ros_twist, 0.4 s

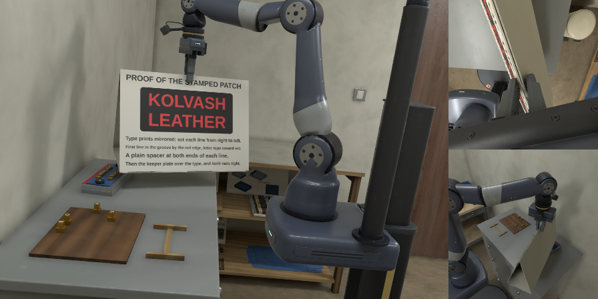R 453 -219 1288, 1 0 -100, 37 -93 0, 14. Base. Camera 377 1059 1379, -5 -97 -23, -99 2 11

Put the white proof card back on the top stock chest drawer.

twist: {linear: {x: 0.017, y: 0.048, z: 0.000}, angular: {x: -0.01, y: 0.01, z: 0.76}}
gripper: {position: 0.001}
cmd_vel: {linear: {x: 0.000, y: 0.000}, angular: {z: 0.000}}
